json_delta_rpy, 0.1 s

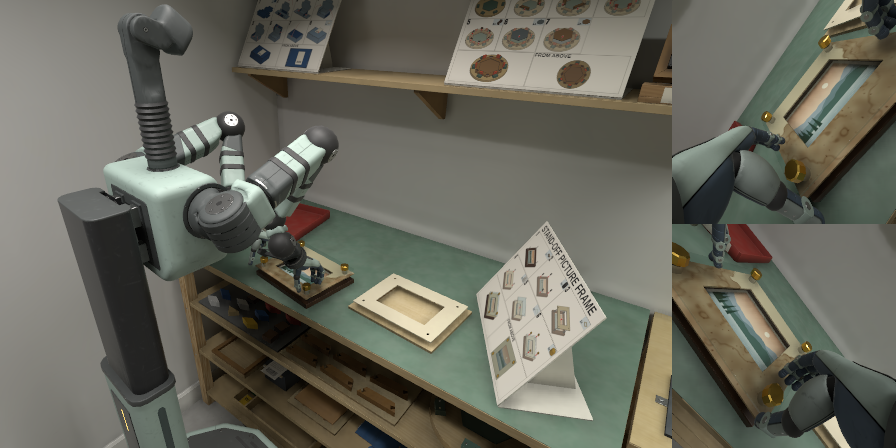R 351 -128 930, 0 0 -100, 100 6 0, 50, tips 13 8 104, 18 71 105, 3 70 105, -10 71 102. L 365 87 931, 1 0 -100, -100 7 -1, 81, tips 12 11 103, 20 -89 104, 5 -90 105, -8 -33 56. Base. Camera -343 -886 1617, 66 61 -43, 68 -74 -1

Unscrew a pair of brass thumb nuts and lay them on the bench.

{"right": {"grip": 0.83, "thumb": {"thumb_x": 0.0, "thumb_y": -6.3, "thumb_z": -0.4}, "index": {"index_x": 1.0, "index_y": 4.9, "index_z": -0.3}, "middle": {"middle_x": 1.0, "middle_y": 5.7, "middle_z": 0.1}, "ring": {"ring_x": 0.5, "ring_y": -15.5, "ring_z": -9.5}}}
